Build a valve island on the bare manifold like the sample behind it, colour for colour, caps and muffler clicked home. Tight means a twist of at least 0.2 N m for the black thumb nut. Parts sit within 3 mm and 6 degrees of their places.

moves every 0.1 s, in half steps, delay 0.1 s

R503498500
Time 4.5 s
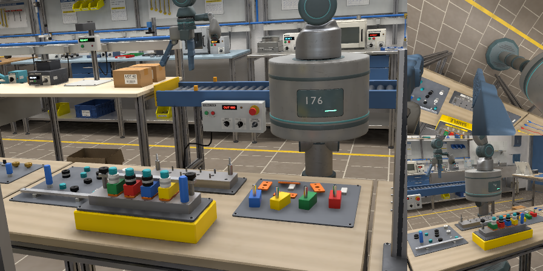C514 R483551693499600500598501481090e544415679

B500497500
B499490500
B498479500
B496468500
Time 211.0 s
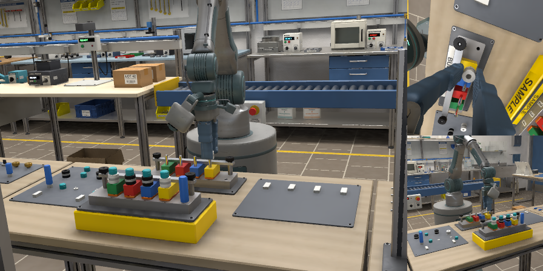C514 R497601579500600498466498406025e510475651

R501510501
R501510501
R500510503
R500508503
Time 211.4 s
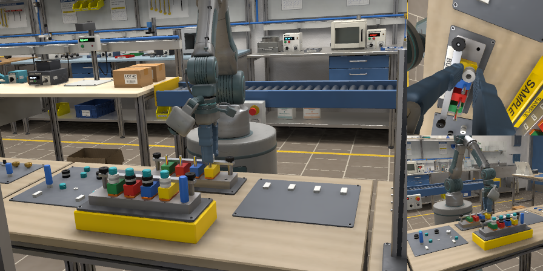C514 R497604579500600498466498406025e510476650

R499508501
R499508501
R500510503
R501510501
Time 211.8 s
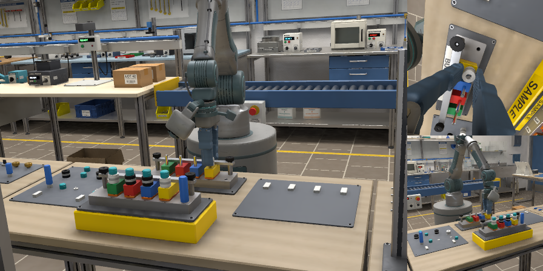C514 R497606579500600498466498406025e510476648

hold
hold
R500498503
hold
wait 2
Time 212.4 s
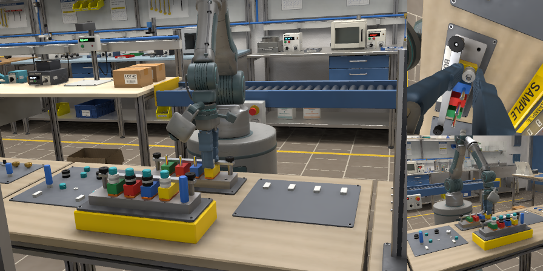C514 R497607579500600498466498406025e510477648

hold
hold
R501498501500500500510
R501498501500500500506
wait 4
R499486501
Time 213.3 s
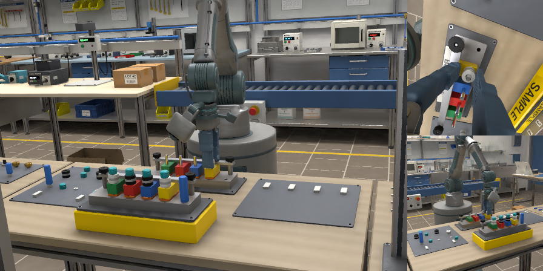C514 R497607579500600498466498406031e510477648

R497466500
R489448503
R472442510
R444452522
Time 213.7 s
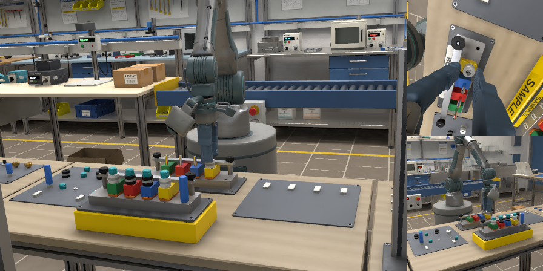C514 R495600580500600498466498406031e510474654

R414474532
R394492541
R386498544
R384500546
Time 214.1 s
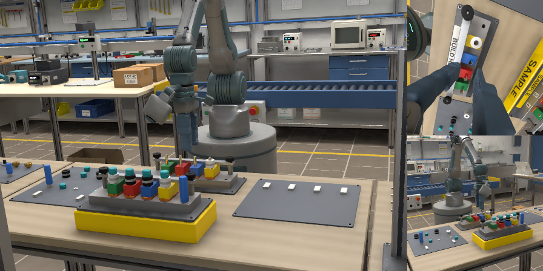C514 R476595586501600498466498406031e504473658

R384500543501500501500
R384500543
R384498543
R384498546503500503500
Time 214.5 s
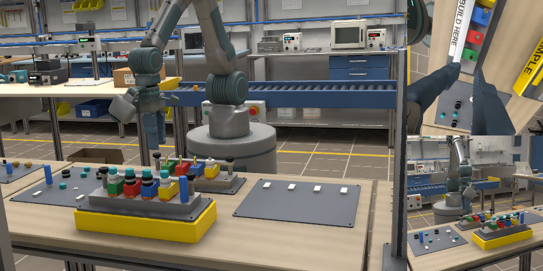C514 R452595595501600498466499406031e494475659

R384498543
R387502543
R390506543
R401518540501500501500
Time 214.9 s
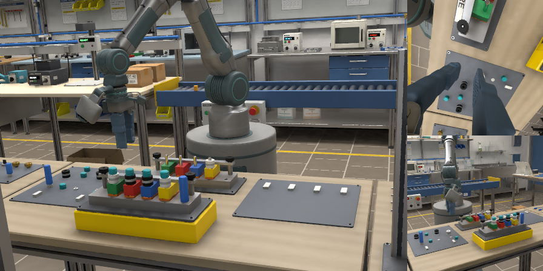C514 R427596604501600499466499406031e483479659

R418534530
R439552522
R461566516
R479564511
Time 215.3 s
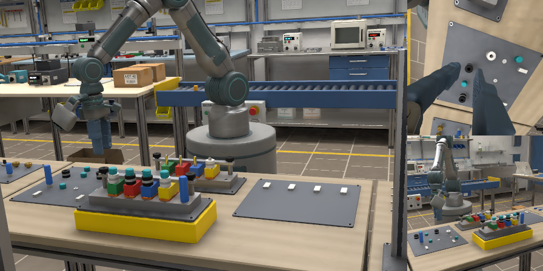C514 R410604610501600500466500406031e471485656

R493550505
R500530503
hold
hold
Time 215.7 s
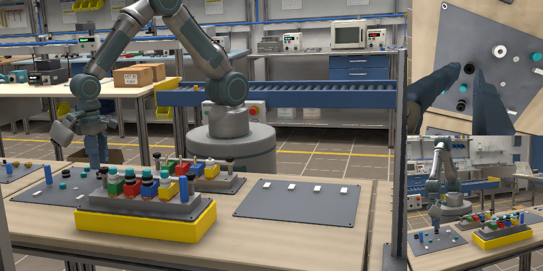C514 R408614611501600500466500406031e467488654

hold
R503498500
hold
R504498498
hold
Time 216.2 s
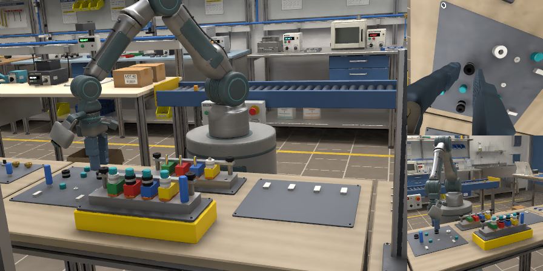C514 R409614611500600500466500406031e467488654

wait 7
R503496503
hold
hold
hold
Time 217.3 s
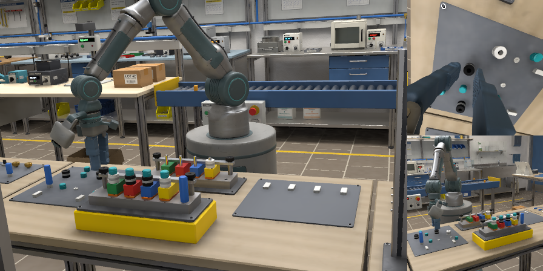C514 R409614611500600500466500406031e467488654

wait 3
R500514503
R499530501
R501534501
R503524503
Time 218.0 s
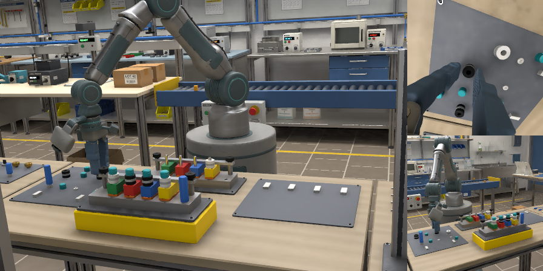C514 R408620611500600500466500406031e465490652

R503512503
hold
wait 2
R501498501500500500486
hold
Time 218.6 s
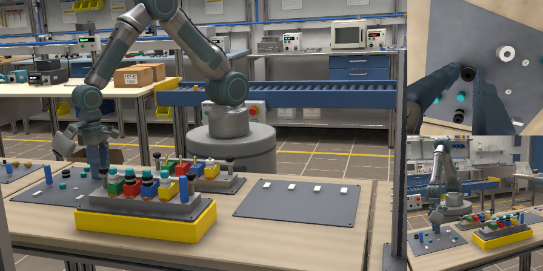C514 R408622611500600500466500406031e464491651

hold
hold
hold
hold
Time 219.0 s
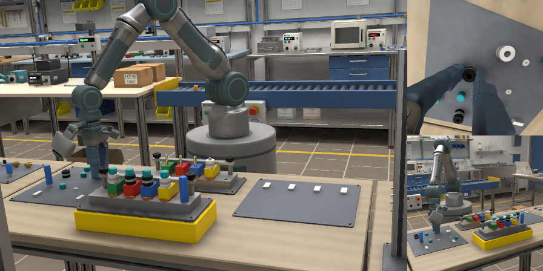C514 R408622611500600500466500406023e464491651

R504484501499500501492
R504462501
R508436500
R517416496
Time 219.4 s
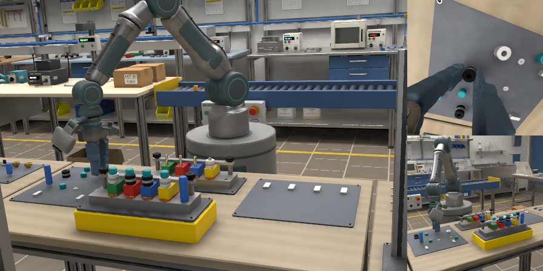C514 R409615611500600499466499406023e468488654

R531408490
R546416485
R563434479
R577450473
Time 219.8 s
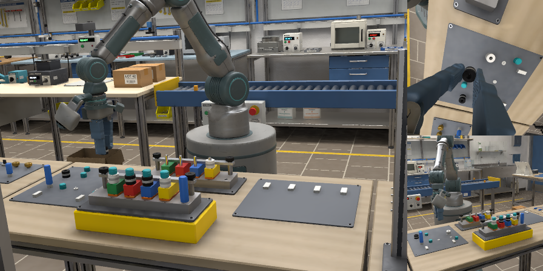C514 R418598608499600499466499406023e479480658

R591466469
R603480465
R613490463
R617496461
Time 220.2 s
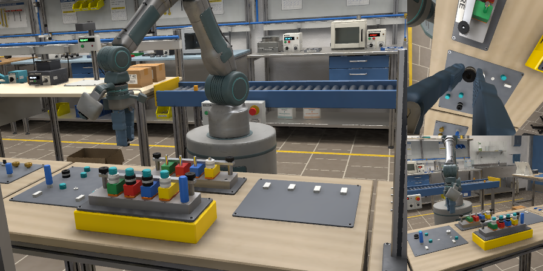C514 R439593600499600500466499406023e491475660

R619498460
R620498458499500499500
R620498458
R619498460
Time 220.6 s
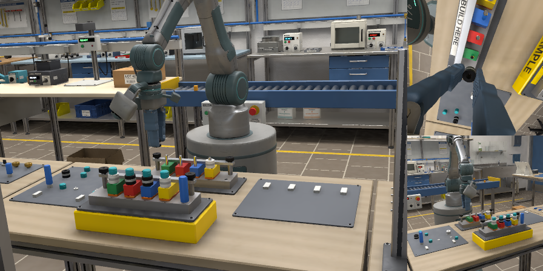C514 R465593591499600500466499406023e501473660

R609500461499500499500
R593504466
R567514477
R536526490
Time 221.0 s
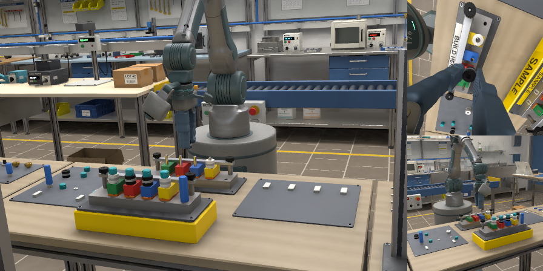C514 R484595584499600499466499406023e507473657

R514526497
hold
hold
hold
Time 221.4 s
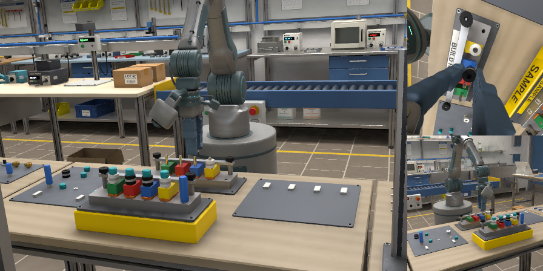C514 R486598583500600499466499406023e507474655

hold
hold
R499498501
hold
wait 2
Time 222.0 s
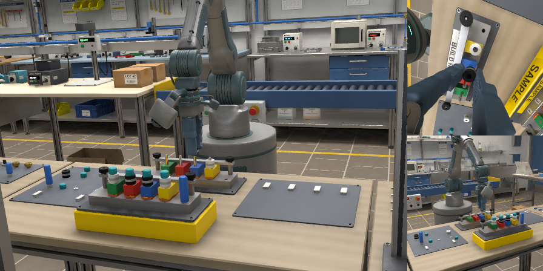C514 R486598583500600499466499406023e507474655

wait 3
R501500501499500501500
R503500503
R503502506497500500500
R502506504
R500508503
